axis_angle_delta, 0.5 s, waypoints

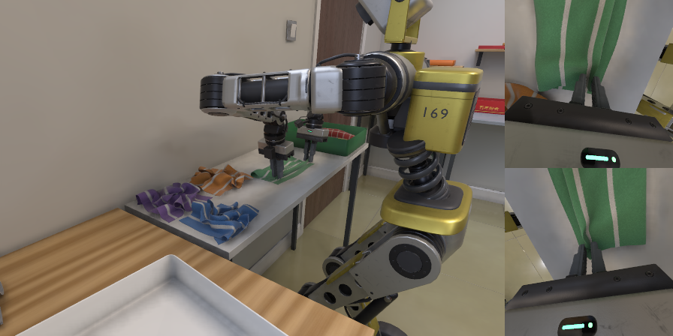R 364 -233 24, 0 17 -99, 100 -4 0, 10. L 371 -24 24, 0 -18 -98, -100 4 0, 12. Base. Camera -150 805 413, 57 -75 -35, -79 -61 1

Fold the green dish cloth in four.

right position: -1.0 -0.1 0.0; rotation: 0.86 -0.17 0.48 0.1; gripper: 2.1
left position: -0.9 0.1 0.0; rotation: 0.63 0.68 -0.38 0.5; gripper: 2.5
base: 0.0 0.0 0.0
